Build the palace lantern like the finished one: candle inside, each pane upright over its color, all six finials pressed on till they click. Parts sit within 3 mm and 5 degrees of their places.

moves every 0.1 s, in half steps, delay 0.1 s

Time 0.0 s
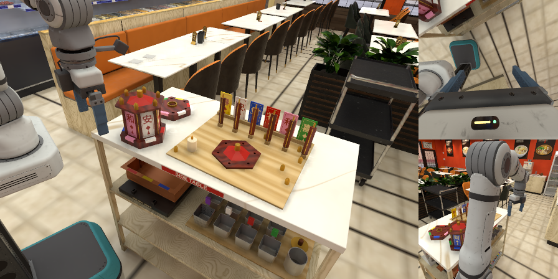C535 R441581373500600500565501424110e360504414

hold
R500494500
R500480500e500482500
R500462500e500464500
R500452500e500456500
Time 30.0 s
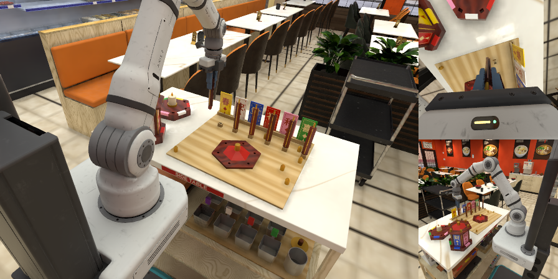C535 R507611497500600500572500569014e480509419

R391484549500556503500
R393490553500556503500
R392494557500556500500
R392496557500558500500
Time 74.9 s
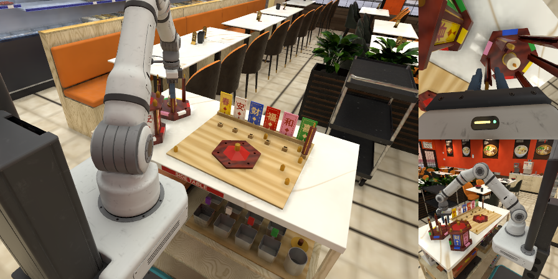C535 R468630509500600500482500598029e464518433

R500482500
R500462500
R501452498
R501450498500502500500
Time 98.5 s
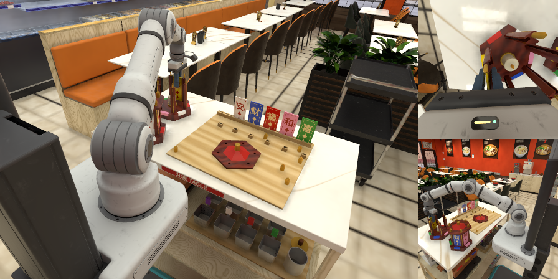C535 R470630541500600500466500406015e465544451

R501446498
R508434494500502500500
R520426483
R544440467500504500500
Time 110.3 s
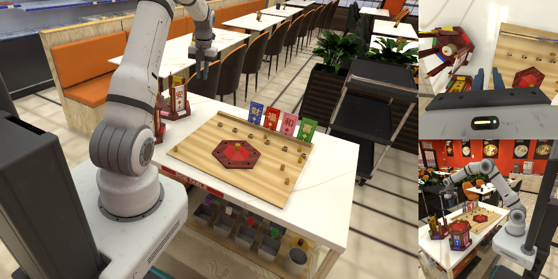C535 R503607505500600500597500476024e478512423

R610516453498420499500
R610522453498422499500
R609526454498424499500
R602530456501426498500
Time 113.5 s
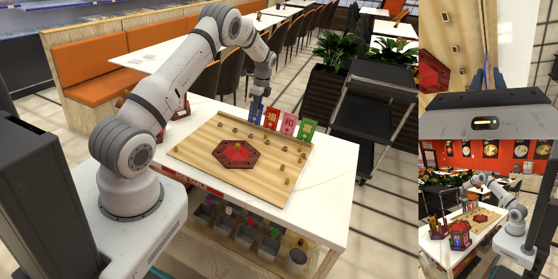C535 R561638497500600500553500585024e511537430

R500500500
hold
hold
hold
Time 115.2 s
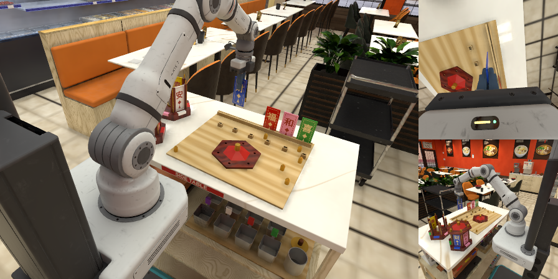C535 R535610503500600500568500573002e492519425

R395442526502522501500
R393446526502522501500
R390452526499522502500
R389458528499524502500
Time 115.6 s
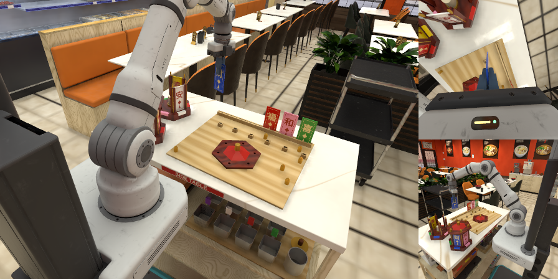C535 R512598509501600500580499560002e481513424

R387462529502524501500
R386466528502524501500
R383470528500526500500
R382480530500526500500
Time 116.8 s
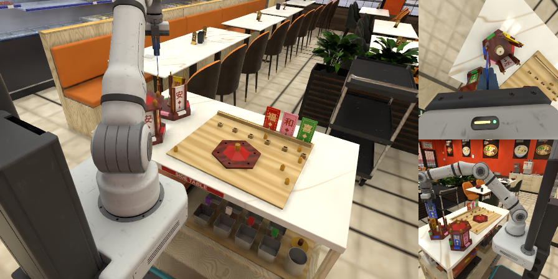C535 R449591524500600500598500518002e455518432

hold
hold
hold
hold
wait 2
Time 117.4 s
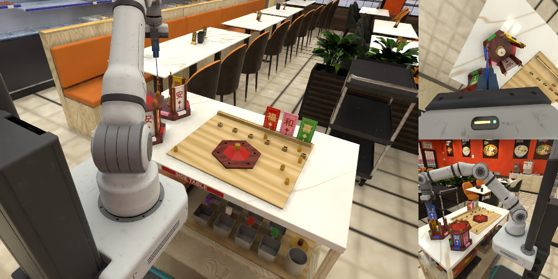C535 R449592524500600500598500517002e455518432

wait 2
R500512497
R500526494
R501532496
R500532497
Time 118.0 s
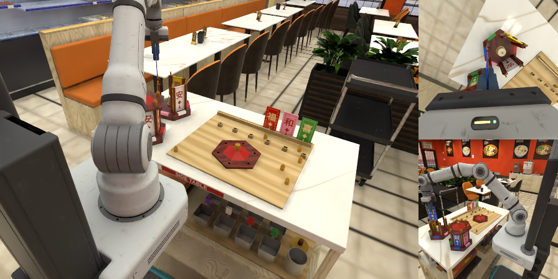C535 R449597524500600500598500517002e455518433

R501524498
R500518500
R500514500
R500512500
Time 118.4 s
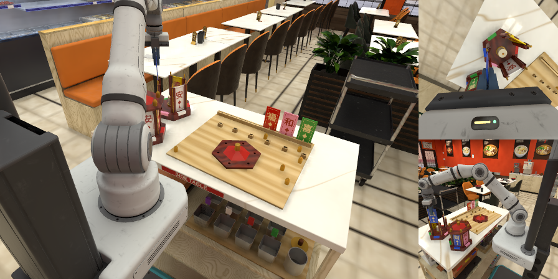C535 R449601524500600500598500517002e455519433

R500506500
hold
hold
R498520499
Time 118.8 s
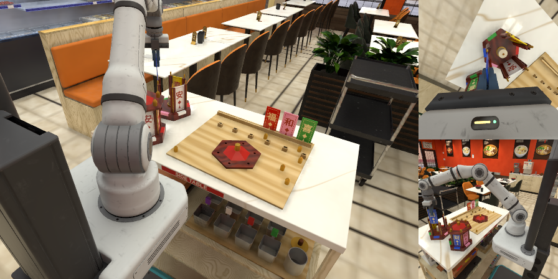C535 R449602524500600500598500517002e455519434

R500542500
R500562500
R500570500
R500576500
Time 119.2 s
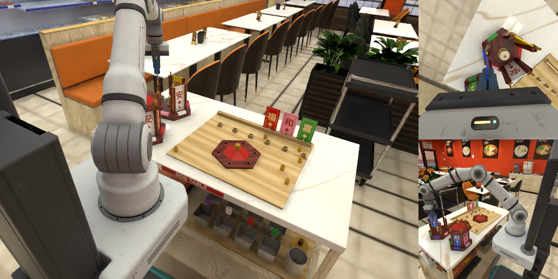C535 R449614524500600500598500517002e455522437

R500576500
R500566500
R500552500
R500536500
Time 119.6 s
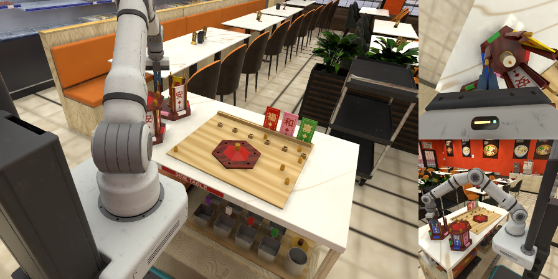C535 R449629524500600500598500517002e455527441

R500524500
R500512500
hold
hold
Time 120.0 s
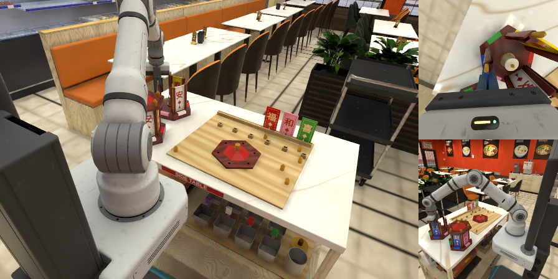C535 R449632524500600500598500517002e455529442

R500500500500500500513
hold
hold
hold
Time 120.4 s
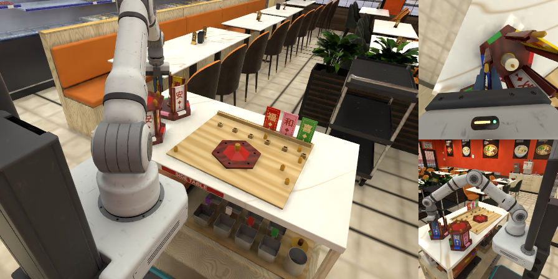C535 R449632524500600500598500517015e455529442

hold
hold
hold
R501482498
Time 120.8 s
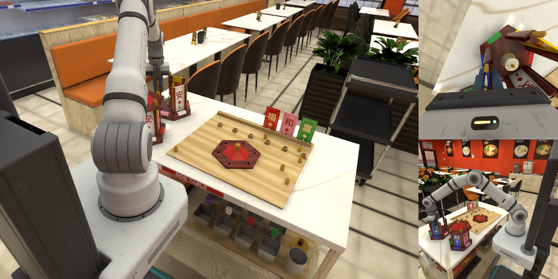C535 R449632524500600500598500517015e455529442

R501464498
R498452499
R501450498
R517448496499508502500
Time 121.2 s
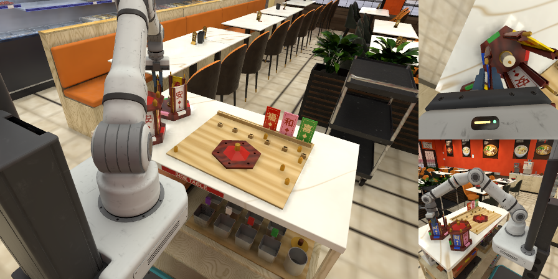C535 R449623524500600501598500517015e455525439

R540446490499520502500
R571452482500538500500
R598464476500550500509
R613476471500556500500
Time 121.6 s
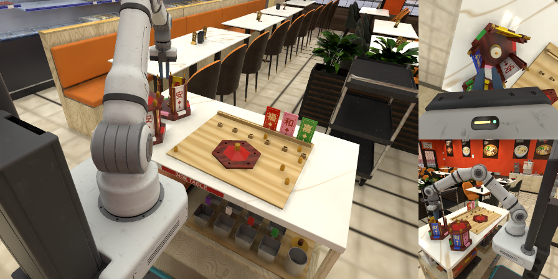C535 R460614521500600500600500497015e459521435

R617484469500560500500
R614490466500562500500
R614494464498562499500
R615496462498560499500
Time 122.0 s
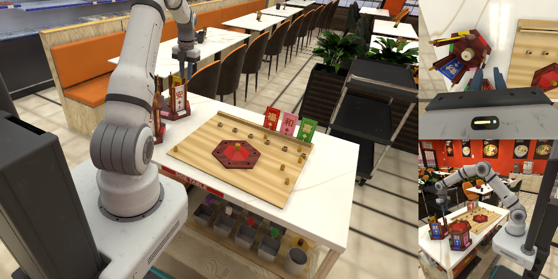C535 R488611513500600500586500449024e473516429

R613498458500560500500
R612500454500562500500
R612502454500562500500
R610506453500560500500
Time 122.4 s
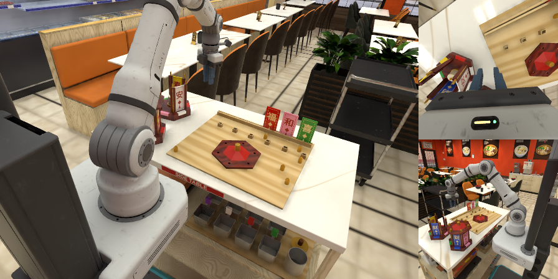C535 R513611504499600500554500416024e483514424

R610506453498560499500
R610508450500560497500
R607512447501560498500
R605514443500560500500
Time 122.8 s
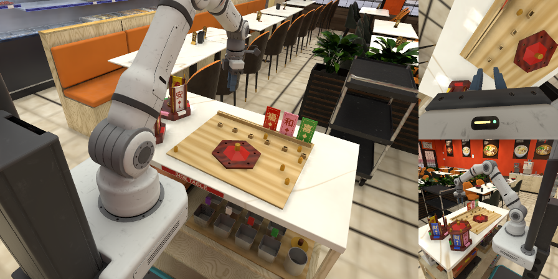C535 R536613493500600500511500401024e494515420

R604516442500560500500
R599520443500558500500
R592522442498556499500
R581520449498548499500
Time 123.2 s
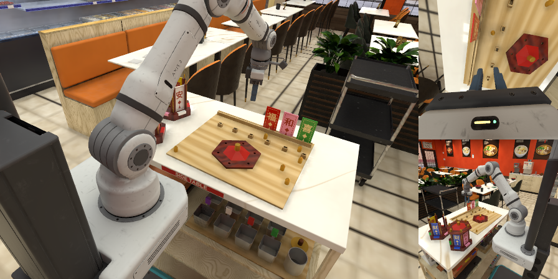C535 R556616482499600500473500404024e502517417

R565520459500538500500
R545518473501526498500
R527516484500516497500
R512508492498508499500
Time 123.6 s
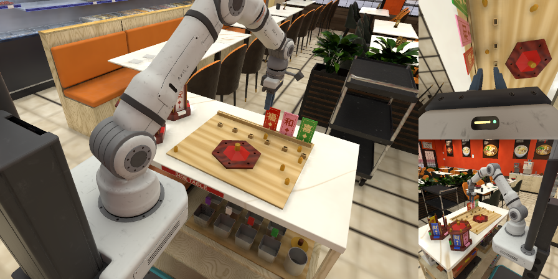C535 R569621474500600500448500414024e511521414

hold
hold
hold
hold
hold
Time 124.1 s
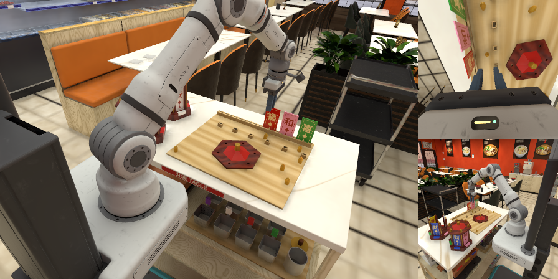C535 R569621474500600500447500415024e511521414

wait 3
R511500515
R521502531
R530508547
R535512554
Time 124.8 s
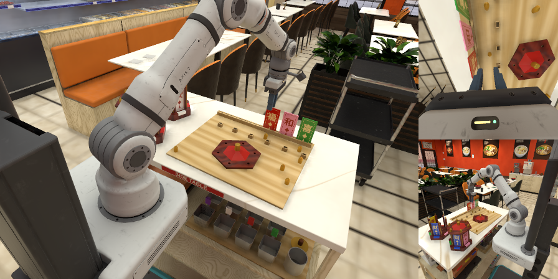C535 R572622478500600500447500415024e514526418

R529526543
R517542526
R508554509
R503556503
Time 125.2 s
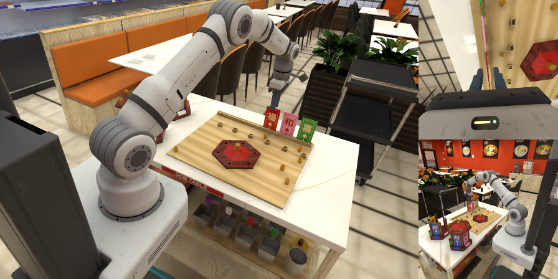C535 R577627486500600499447499415024e518535423

R500548500
R500534500
R498516499
hold
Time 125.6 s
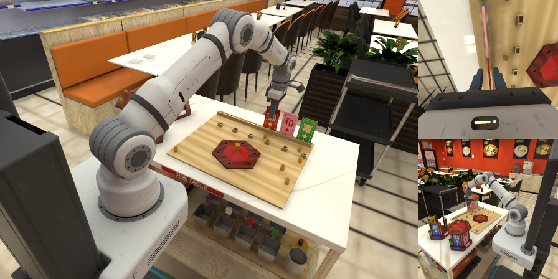C535 R578637487500600499447500415024e520539425

hold
hold
R500500500500500500476
hold
hold
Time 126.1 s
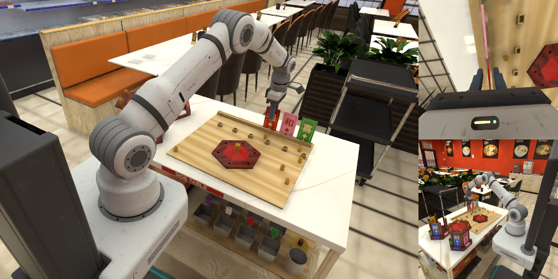C535 R577638487500600500447500415022e520540425

hold
hold
hold
hold
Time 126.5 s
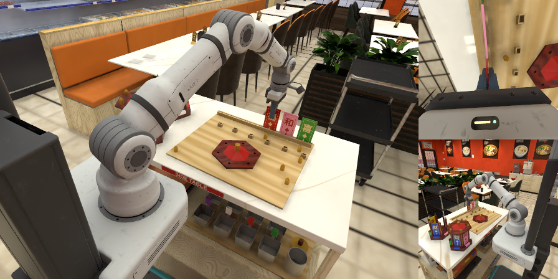C535 R577638487500600500447500415002e520540425

hold
R500480500
R500464500
R496460502500498500500
R488466505500492500500
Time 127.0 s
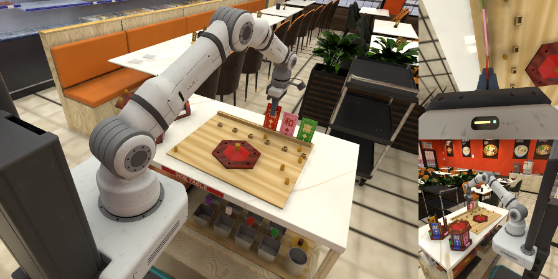C535 R577632487500600500448500415002e519537424

R467468514500478500500
R446466522500464500500
R423460534500450500500
R406458541500438500500
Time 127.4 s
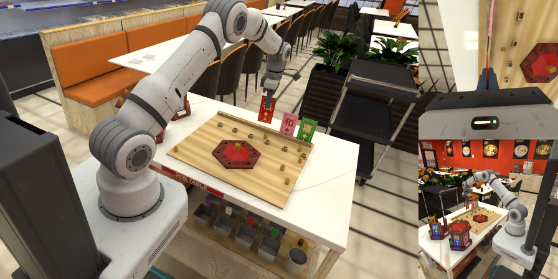C535 R566625491500600500471500404002e512531425

R400456543500432500500
R398456544499430502500
R398456544499432502500
R398458544500432500500
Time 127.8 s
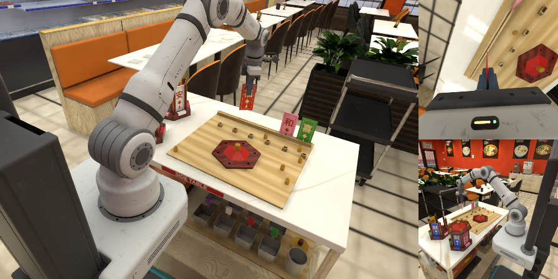C535 R545616501500600500522500402002e499524427

R398458544500430500500
R398456544499430502500
R400458545499432502500
R400456545502432501500
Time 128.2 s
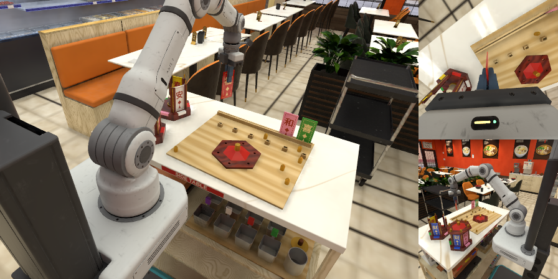C535 R523607511500600500567499426002e488520429

R398456544502432501500
R398456544500432500500
R398460544500432500500
R401460544500432500500
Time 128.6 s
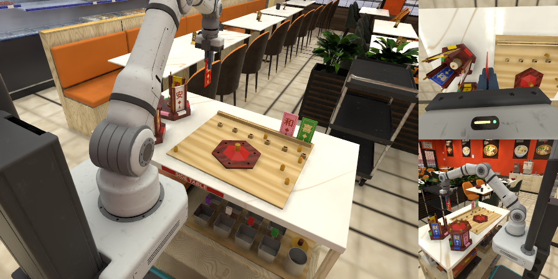C535 R501597520500600500595500469002e478519432

R411464539500438500500
R423470534499448502500
R440480527499460502500
R456490520500470500500
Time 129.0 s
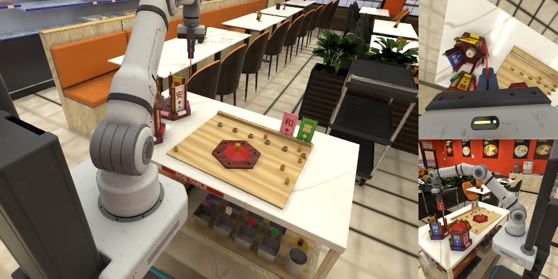C535 R484591528500600500600500509002e471523436

R472502510500482500500
R489510504500492500500
R499510502
R500504500
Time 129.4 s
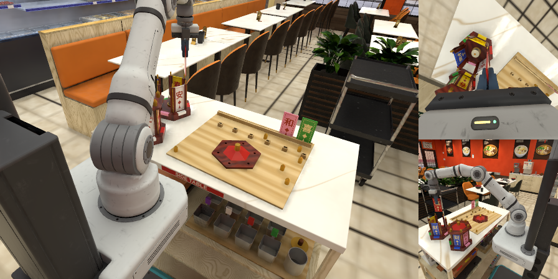C535 R480592529500600500598500517002e469524437

hold
hold
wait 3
R500512500
R500526500
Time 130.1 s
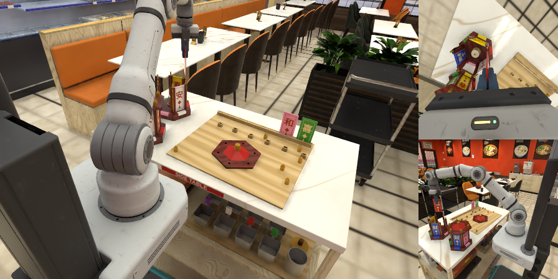C535 R480592529500600500599500517002e469524437

R500534500
R500532500
R500524500
R500518500
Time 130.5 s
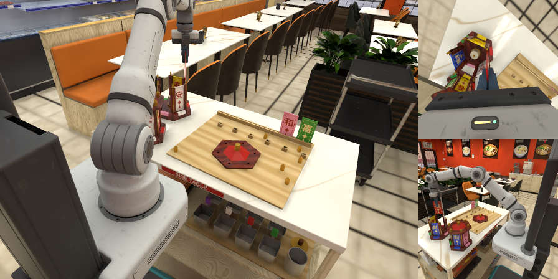C535 R480599529500600500599500517002e469525438

R500514500
R500512500
hold
hold
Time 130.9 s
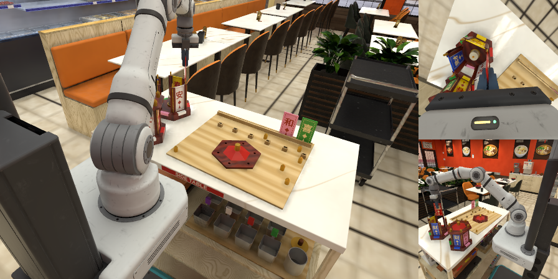C535 R480602530500600500599500517002e469526439

hold
hold
R498518499
R498540499500498500500
R500562500
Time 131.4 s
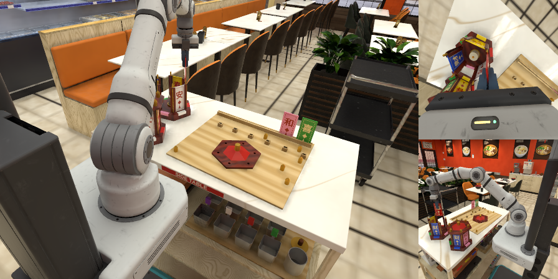C535 R480605529500600500598500517002e469526439

R500572500
R501578498
R501576498
R500566500
